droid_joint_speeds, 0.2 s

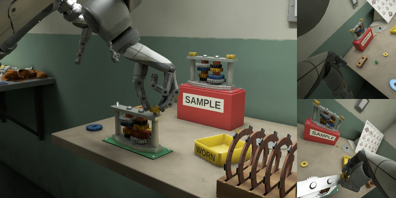R joints 127 24 -98 90 -88 79 -73, 539 113 119, 0 0 -100, 95 -30 0, 18, tips 15 31 134, 26 65 136, 7 66 135, -11 47 60. L joints 18 85 20 125 84 -95 37, 500 480 189, 0 0 -100, -100 0 0, 104, tips 9 10 133, 25 -112 135, 6 -113 135, -11 -113 131. Torso joints 506. Camera 236 -559 303, 38 90 -23, 92 -39 -1

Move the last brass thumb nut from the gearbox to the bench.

[0.01, 0.05, 0.07, -0.11, 0.00, -0.04, -0.31, 0.97, 0.000, 0.006, -0.005, 0.000, 0.000, 0.000, 0.000, 0.000, 0.000, 0.000, 0.000, 0.000, 0.00, 0.00, 0.00, 0.00, 0.00, 0.00, 0.00, 0.00, 0.000, 0.000, 0.000, 0.000, 0.000, 0.000, 0.000, 0.000, 0.000, 0.000, 0.000, 0.000, -0.001]
